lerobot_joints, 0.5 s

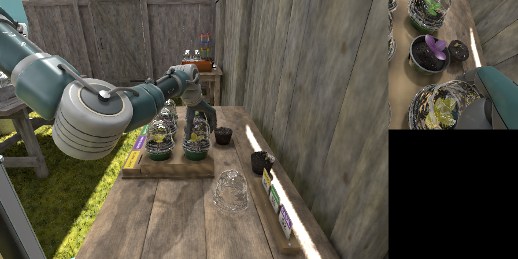R joints 43 33 -59 93 43 -63 16, 556 -48 141, -8 -7 -99, 81 57 -10, 86, tips 16 -5 124, 21 98 125, 4 96 125, -12 91 122, -28 92 108. Torso joints 854. Base. Camera 312 -680 470, 31 85 -43, 94 -35 -1
{"j1.pos": 43.1, "j2.pos": 32.8, "j3.pos": -59.5, "j4.pos": 93.4, "j5.pos": 43.1, "j6.pos": -62.6, "j7.pos": 15.8, "grip.pos": 90, "thumb_x.pos": 15.6, "thumb_y.pos": -4.5, "thumb_z.pos": 124.4, "index_x.pos": 20.8, "index_y.pos": 97.7, "index_z.pos": 125.3, "middle_x.pos": 3.7, "middle_y.pos": 95.8, "middle_z.pos": 125.1, "ring_x.pos": -12.4, "ring_y.pos": 90.7, "ring_z.pos": 121.6, "little_x.pos": -28.0, "little_y.pos": 92.0, "little_z.pos": 108.2, "t1.pos": 853.7, "forward.pos": 0.0, "left.pos": 0.0, "turn_left.pos": 0.0}

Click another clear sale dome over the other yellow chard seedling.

{"j1.pos": 38.8, "j2.pos": 34.5, "j3.pos": -59.9, "j4.pos": 93.5, "j5.pos": 38.4, "j6.pos": -52.9, "j7.pos": 17.0, "grip.pos": 76, "thumb_x.pos": 15.0, "thumb_y.pos": 0.1, "thumb_z.pos": 124.8, "index_x.pos": 20.6, "index_y.pos": 96.3, "index_z.pos": 125.5, "middle_x.pos": 3.8, "middle_y.pos": 93.3, "middle_z.pos": 125.3, "ring_x.pos": -12.3, "ring_y.pos": 90.6, "ring_z.pos": 121.6, "little_x.pos": -27.9, "little_y.pos": 92.0, "little_z.pos": 108.6, "t1.pos": 854.3, "forward.pos": 0.1, "left.pos": 0.0, "turn_left.pos": 0.0}
